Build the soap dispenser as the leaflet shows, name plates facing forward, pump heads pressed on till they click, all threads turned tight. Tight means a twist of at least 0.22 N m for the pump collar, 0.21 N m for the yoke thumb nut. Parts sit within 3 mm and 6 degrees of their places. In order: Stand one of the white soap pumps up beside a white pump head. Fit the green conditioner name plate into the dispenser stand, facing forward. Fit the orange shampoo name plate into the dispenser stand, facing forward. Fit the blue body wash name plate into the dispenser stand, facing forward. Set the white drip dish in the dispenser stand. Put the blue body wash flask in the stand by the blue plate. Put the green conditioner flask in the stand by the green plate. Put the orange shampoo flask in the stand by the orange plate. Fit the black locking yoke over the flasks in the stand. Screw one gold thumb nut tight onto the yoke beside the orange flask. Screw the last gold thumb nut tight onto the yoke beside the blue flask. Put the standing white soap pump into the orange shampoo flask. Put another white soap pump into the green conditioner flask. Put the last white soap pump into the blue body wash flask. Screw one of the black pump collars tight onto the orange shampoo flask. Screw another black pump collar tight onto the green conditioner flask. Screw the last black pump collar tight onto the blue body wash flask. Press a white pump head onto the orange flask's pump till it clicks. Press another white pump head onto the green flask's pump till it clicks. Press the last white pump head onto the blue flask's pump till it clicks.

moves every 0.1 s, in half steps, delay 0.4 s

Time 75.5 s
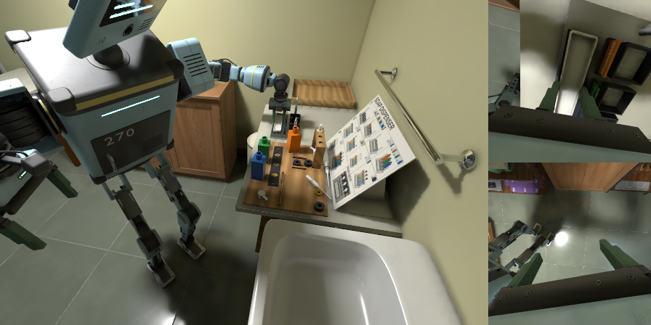C539 R408587321515599501505500400110e331558300 L550653525500600499598500480039e476588543

L500510500496500502500
hold
L501502501500500500500
hold
hold
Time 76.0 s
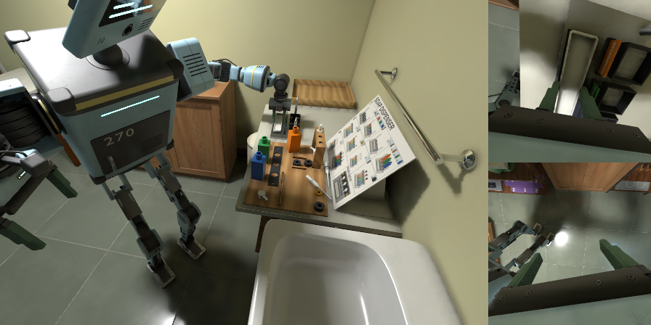C539 R408587321515599501505500400110e331558300 L550653525499600498598500480039e476588542

hold
hold
hold
L500504500497500500500
L500506500
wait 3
L500504500
L500500500
L500496497
hold
L503500497
L501502499
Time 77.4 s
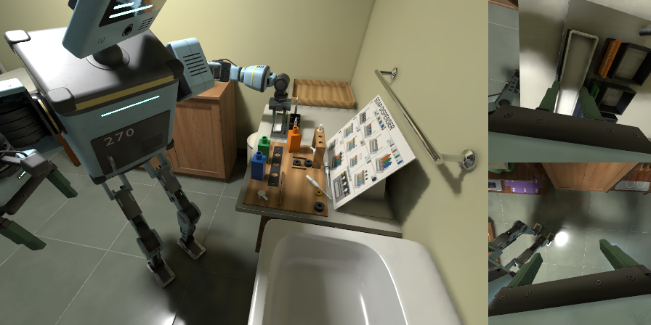C539 R408587321515599501505500400110e331558300 L550653525499600498598500480039e476589542

L503504500
L503506500
L501508499
L501508499
L501502501500500500500
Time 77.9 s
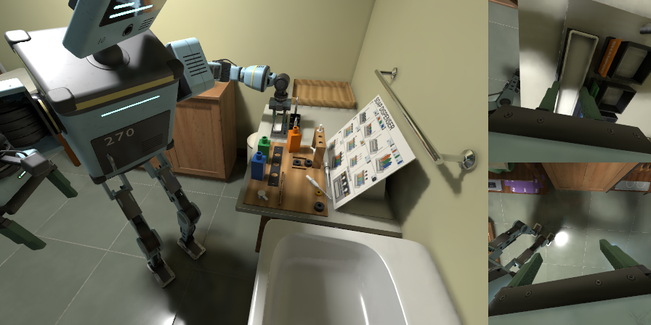C539 R408587321515599501505500400110e331558300 L550653525499600497598500479039e476589542

hold
hold
L501502499
hold
hold
